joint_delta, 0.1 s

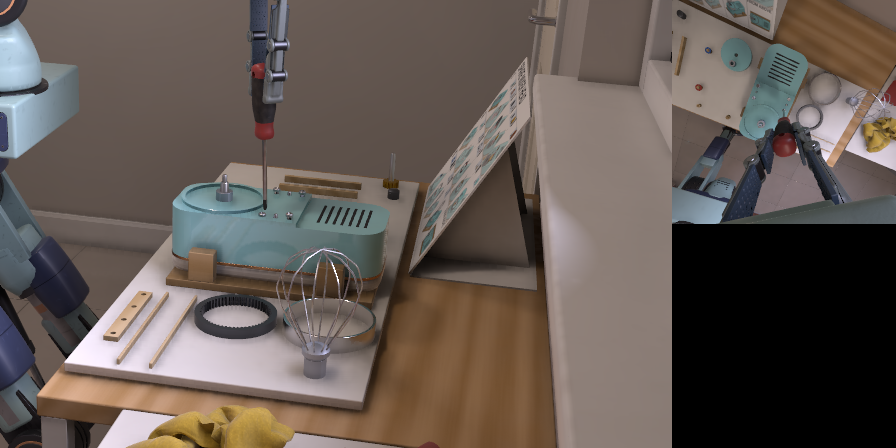R joints -19 19 -44 104 14 63 114, 457 -133 1029, 0 0 -100, 59 -81 0, 31. Torso joints 329. Base. Camera 685 -1514 1366, -8 93 -35, 99 11 6

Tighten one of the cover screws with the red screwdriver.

R541489554499478495260491 B500500500
